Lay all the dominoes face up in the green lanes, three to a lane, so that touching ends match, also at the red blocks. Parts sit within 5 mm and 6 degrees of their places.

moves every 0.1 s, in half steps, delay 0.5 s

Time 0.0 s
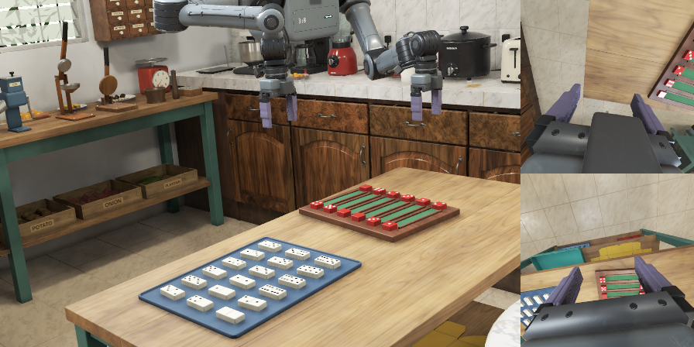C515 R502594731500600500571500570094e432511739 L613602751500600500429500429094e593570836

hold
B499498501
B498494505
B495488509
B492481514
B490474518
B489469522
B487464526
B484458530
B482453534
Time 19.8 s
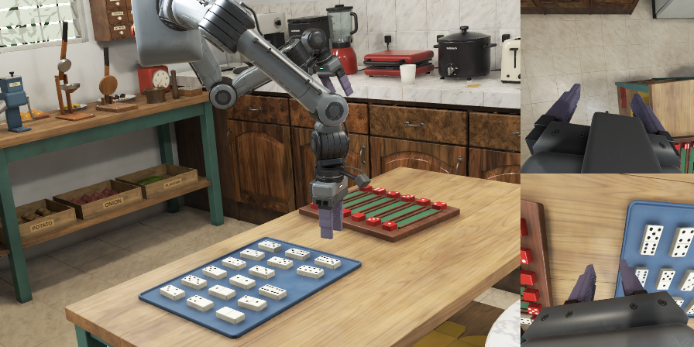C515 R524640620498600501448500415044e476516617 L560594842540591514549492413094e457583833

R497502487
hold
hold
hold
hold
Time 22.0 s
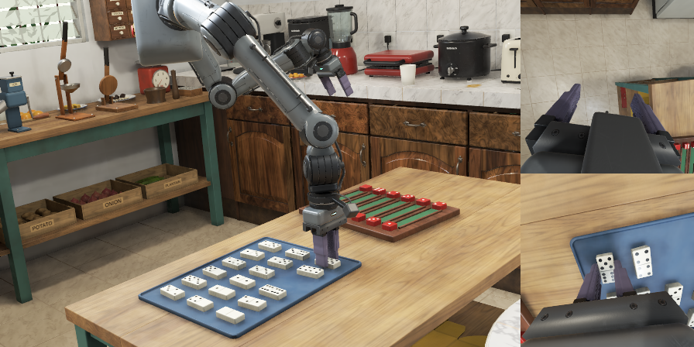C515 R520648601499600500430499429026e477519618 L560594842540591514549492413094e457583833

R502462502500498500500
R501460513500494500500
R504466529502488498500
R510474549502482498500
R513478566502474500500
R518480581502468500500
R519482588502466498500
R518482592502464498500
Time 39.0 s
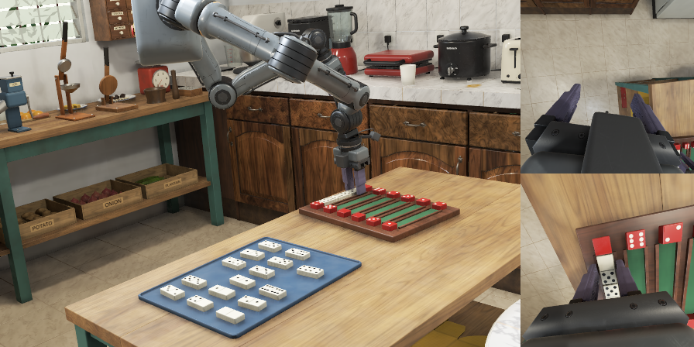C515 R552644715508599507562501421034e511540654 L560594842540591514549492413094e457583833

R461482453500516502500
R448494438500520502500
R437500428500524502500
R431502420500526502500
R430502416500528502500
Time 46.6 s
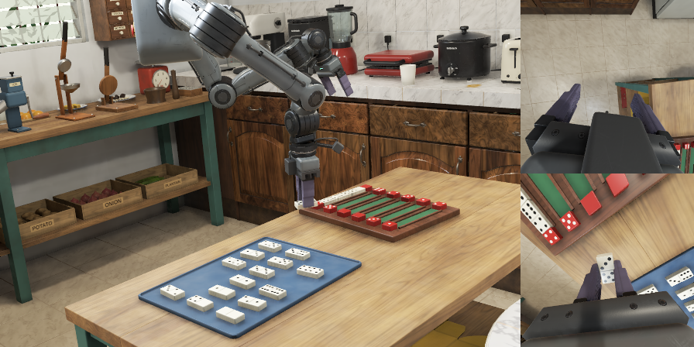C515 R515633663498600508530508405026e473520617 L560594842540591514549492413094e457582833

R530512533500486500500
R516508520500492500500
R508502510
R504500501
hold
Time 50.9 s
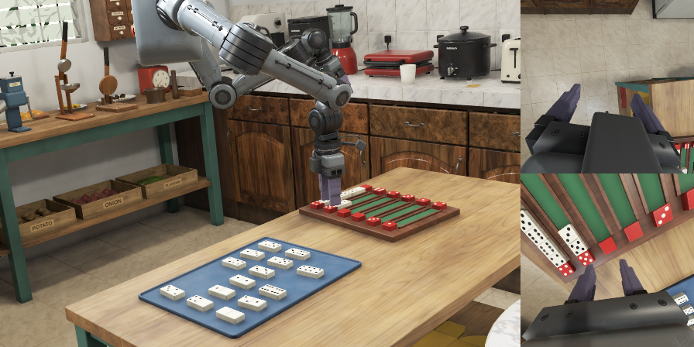C515 R529636669501600500529500404044e485530624 L560594842540591514549492413094e457583833

R472500439500536500500
R472504439500534500500
R472508439500534500500
R470512439500534500500
R470512439500534500500
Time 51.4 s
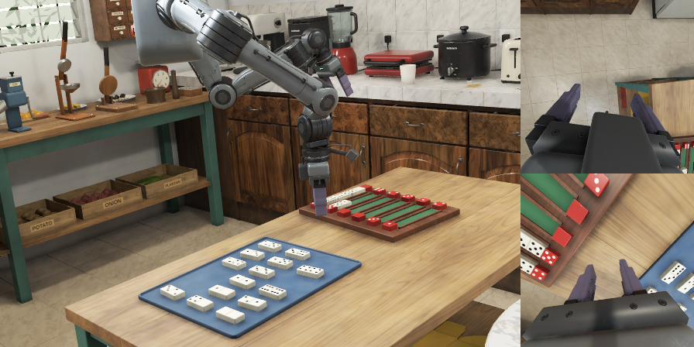C515 R521636652501600500495500400044e474522617 L560594842540591514549492413094e457583833

R472512439500534500500
R474514439500534500500
R473514445500532500500
R475512452500528500500
R483510464500522500500
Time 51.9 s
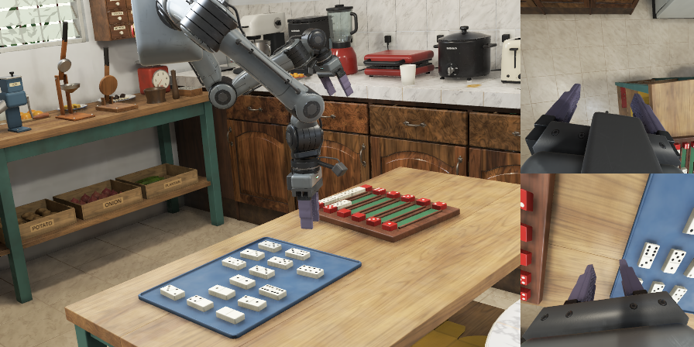C515 R513638635500600500462500408044e467514614 L560594842540591514549492413094e457583833

R489508473500516500500
R493504484500508500500
R495502493500504500500
hold
hold
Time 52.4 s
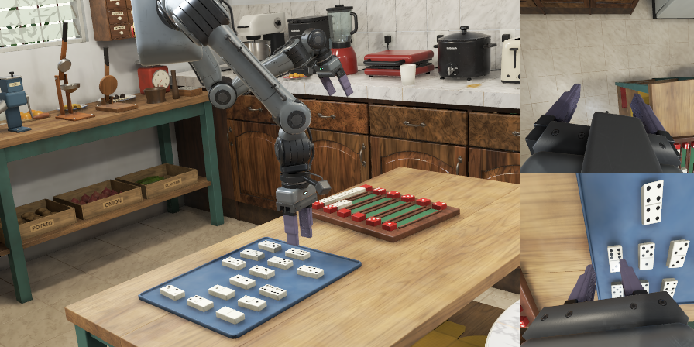C515 R506642620500600500436500423044e463510613 L560594842540591514549492413094e457583833

R502500500
hold
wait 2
R500514500500498500500
R500526500
R498526502500498500500
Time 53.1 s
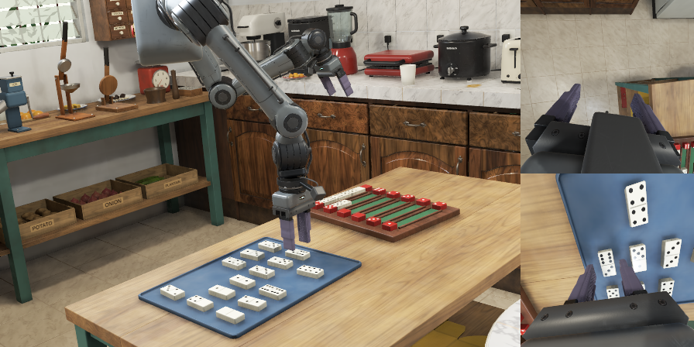C515 R504643617500600500432500427044e463510613 L560594842540591514549492413094e457583833

R498518500500498500460
R498510500500500500460
R500506500500500500460
hold
R500500500500500500466
hold
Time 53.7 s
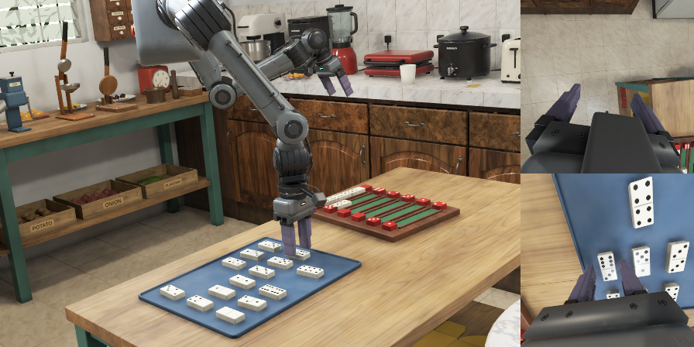C515 R504647617500600500433500426044e464513613 L560594842540591514549492413094e457583833

hold
hold
hold
R500480500
R500462502
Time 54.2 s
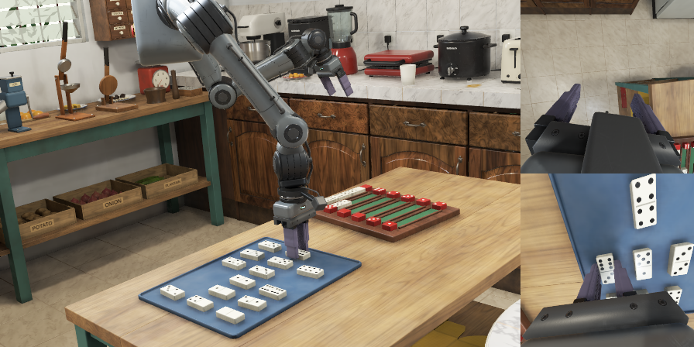C515 R504648617500600500433500426026e465514613 L560594842540591514549492413094e457583833

R506460509500496500500
R514466523500488500500
R523474537500480498500
R528478551502474498500
R534480562502470500500
R537480567502468500500
R539480569502466498500
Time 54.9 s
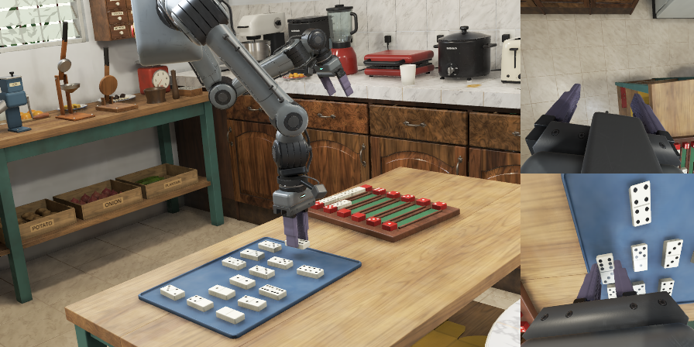C515 R505641618500600500435500424026e463510613 L560594842540591514549492413094e457583833

R539482569504464499500
R539488569504464499500
R539492569502466498500
R539496569502466500500
R539500569502466500500e545536522
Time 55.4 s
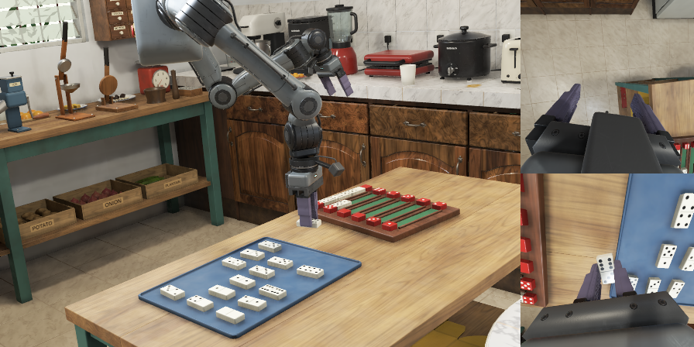C515 R515634636501600502461502408026e466512613 L560594842540591514549492413094e457583833

R539500569504466501500
R539500567504466501500
R539502567502466500500
R539504569502466498500
R539506569502466498500
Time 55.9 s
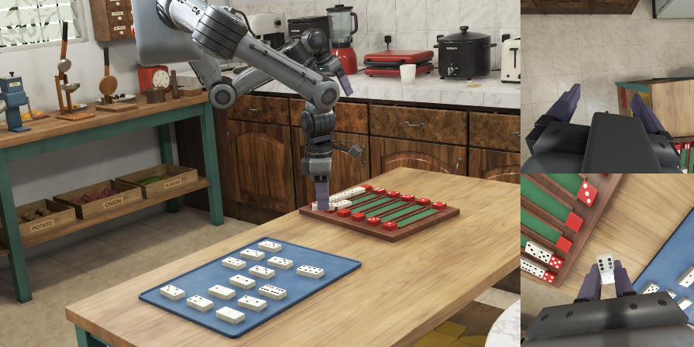C515 R525632653500600505490505401026e472519616 L560594842540591514549492413094e457583833

R539512569502466500500
R539514569504466503500
R537514567504466501500
R534514562502468500500
R529514555502472500500
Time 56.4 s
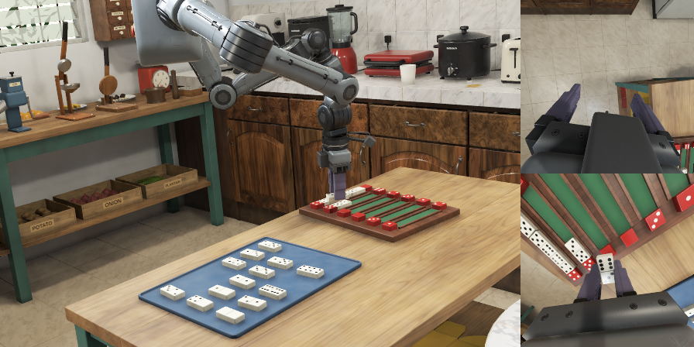C515 R535633672499600507523507403026e485529624 L560594842540591514549492413094e457583833

R524510542502480500500
R517508528500486500500
R509506516500490500500
R505502507
R502500502
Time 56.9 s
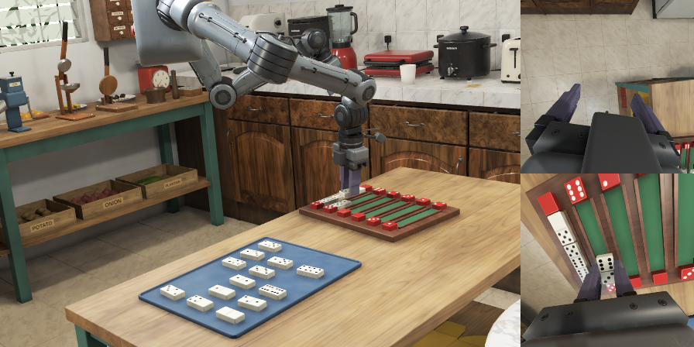C515 R546637691495599509553510416026e499538638 L560594842540591514549492413094e457583833

hold
hold
hold
R500502498
hold
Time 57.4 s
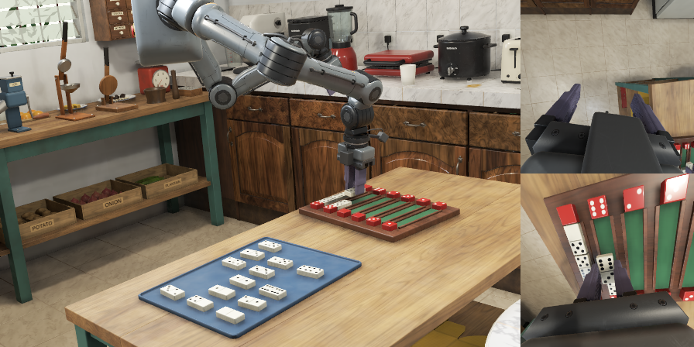C515 R549638697494599509561511422026e504540645 L560594842540591514549492413094e457583833

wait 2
R502512500
R502526500
R500526500
R498518498
R499508494
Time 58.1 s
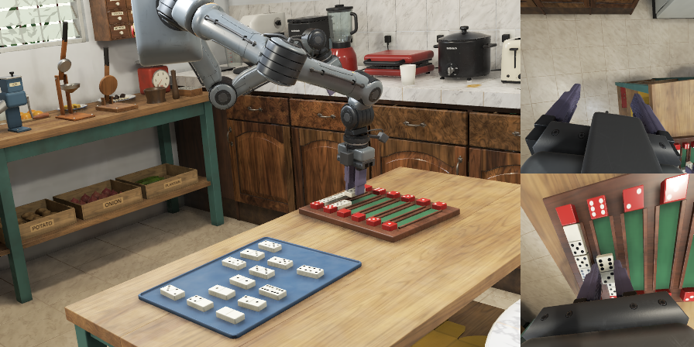C515 R549639697494599509561511421026e504540645 L560594842540591514549492413094e457583833

R501504494
R501504496491500494500
R500504500484500487500
R500504500488500489500
hold
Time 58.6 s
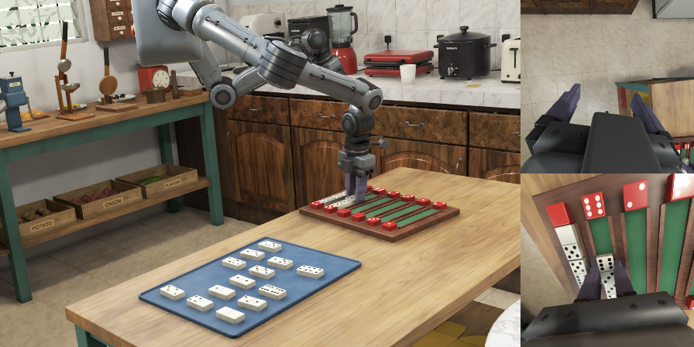C515 R549644696494599509561511421026e504542646 L560594842540591514549492413094e457583833

hold
R500502500500500500510
R500502500500500500508
hold
hold
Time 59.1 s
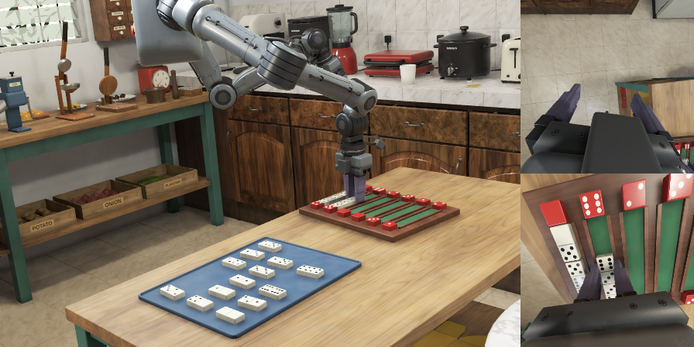C515 R549644696500600501561501421026e504543647 L560594842540591514549492413094e457583833

hold
hold
R500496500502500500510
R500480500
R499464496
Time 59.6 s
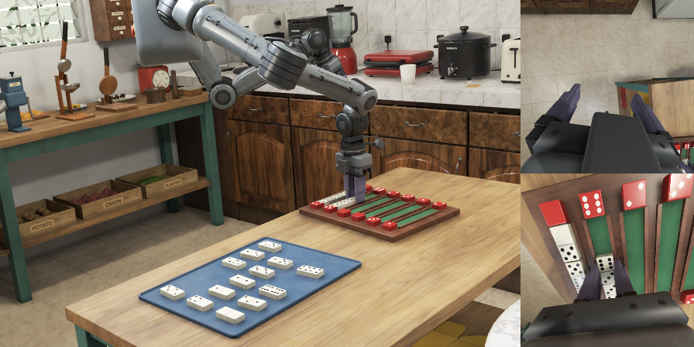C515 R549645696500600501561501421027e504543647 L560594842540591514549492413094e457583833

R493462484498504500500
R486468470498510500500
R475482452500516500500
R467494432500522500500
R460502418500526500500
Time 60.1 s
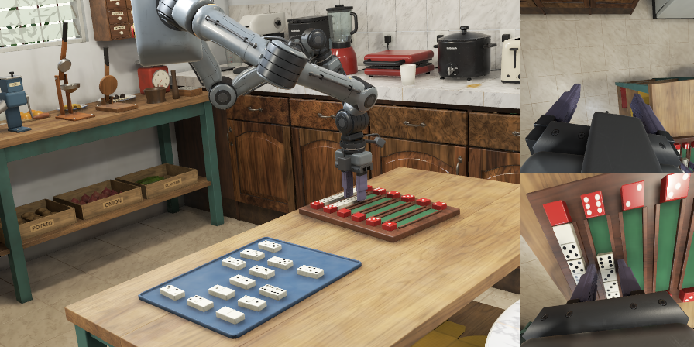C515 R549641696500600502562501421044e504541645 L560594842540591514549492413094e457583833

R457502411500528500500
R456500409500530500500
R456498409500530500500
R458500409500530500500
R458500409500530500500
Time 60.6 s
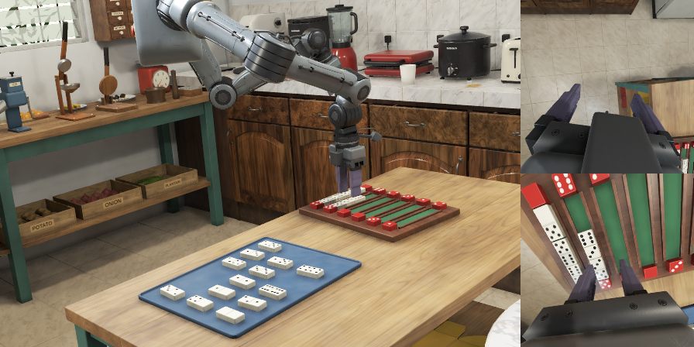C515 R543636683500600501550500413044e498537636 L560594842540591514549492413094e457583833

R456500409500530500500
R456500407500530500500
R456500407500530500500
R456500409500530500500
R456500409500530500500
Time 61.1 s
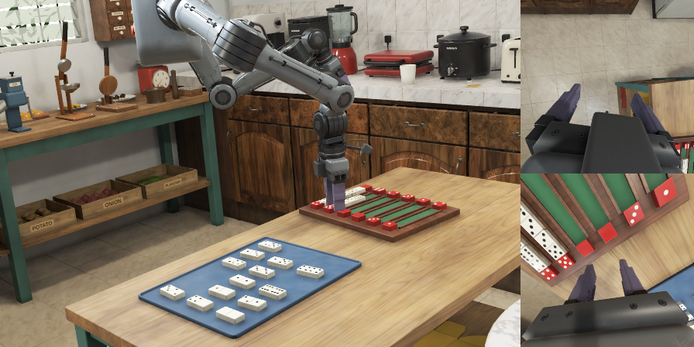C515 R529636655501600500520500402044e479525620 L560594842540591514549492413094e457583833

R456500409500530500500
R456500407500530500500
R456500409500530500500
R458500409500530500500
R456500409500528500500
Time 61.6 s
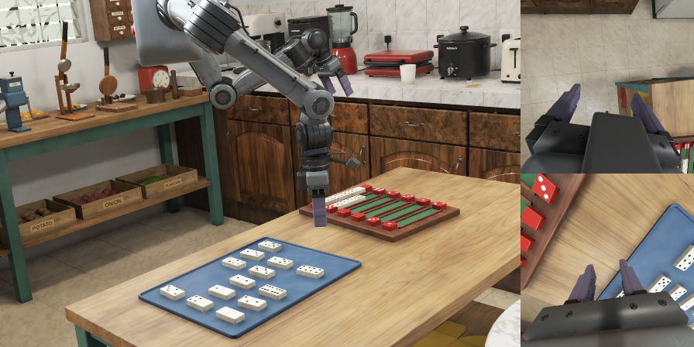C515 R517636629501600500491500400044e467513614 L560594842540591514549492413094e457583833

R456502409500528500500
R456506407500530500500
R458512409500530500500
R457518411500530500500
R460520418498528500500
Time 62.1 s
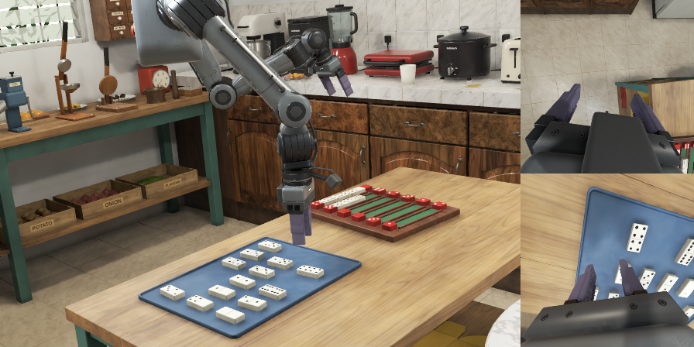C515 R506636606500600500465500406044e461507612 L560594842540591514549492413094e457583833

R464516427498524500500
R473514445500518500500
R481510461500512500500
R490508478
R496504489498502500500
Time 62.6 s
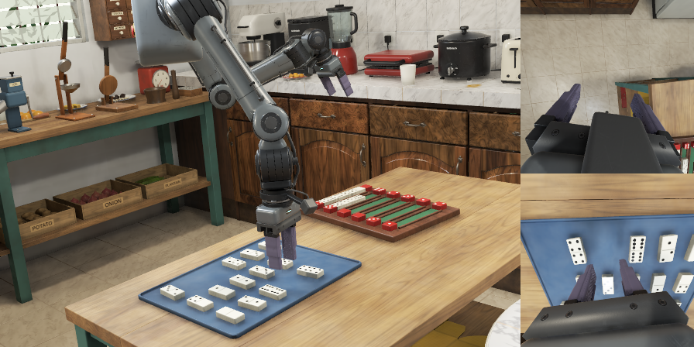C515 R493640579500600500438500422044e461508612 L560594842540591514549492413094e457583833

R498502498500502500500
hold
hold
hold
hold
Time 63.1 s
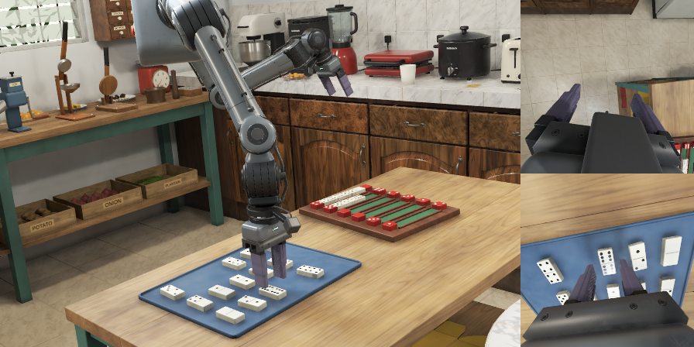C515 R488642569500600500430500428044e462513613 L560594842540591514549492413094e457583833

R502514498
R504526499498498502500
R502526500
R502518500500500500460
R500510500500500500460
R500506500500500500460
hold
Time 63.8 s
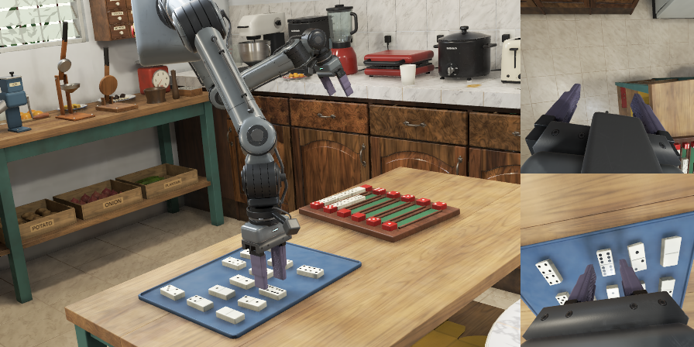C515 R488644569500600500430500429044e462515613 L560594841540591514549492413094e457583833

hold
R498500500500500500469
hold
hold
hold
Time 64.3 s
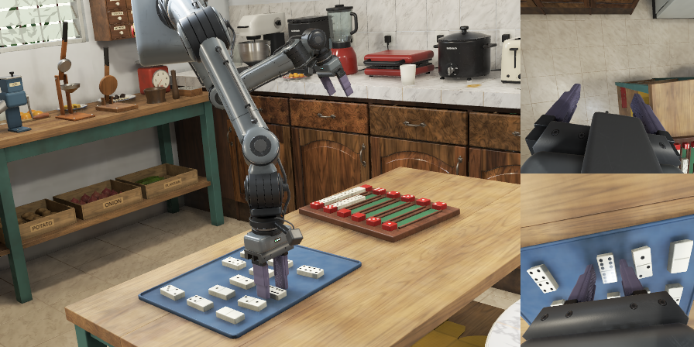C515 R489648569500600500430499428044e464519614 L560594842540591514549492413094e457583833

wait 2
R500480500
R502462502
R508458512500504500500
R516466530500510500500
R526474550500518502500
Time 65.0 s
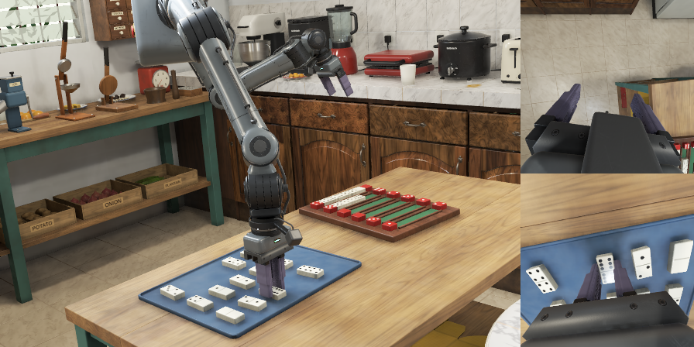C515 R488648569500600500430500428026e464519614 L560594842540591514549492413094e457583833

R535478567500524502500
R542480580500530502500
R545482587500532502500
R549480590500532502500
R548482592500532502500
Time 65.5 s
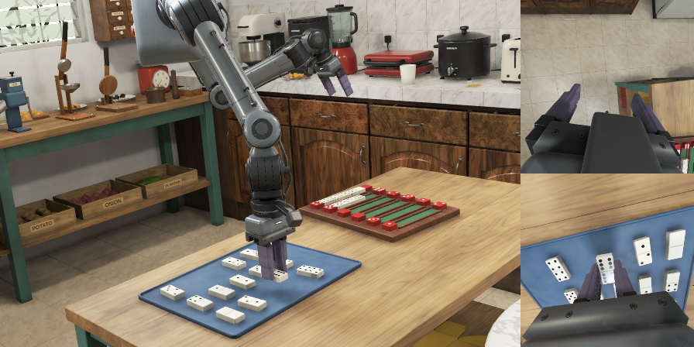C515 R491639574500600499426499432026e461510612 L560594842540591514549492413094e457583833

R548486592500534502500
R548494592500534502500
R547498589502532502500
R546500591502532502500
R546500591500534502500
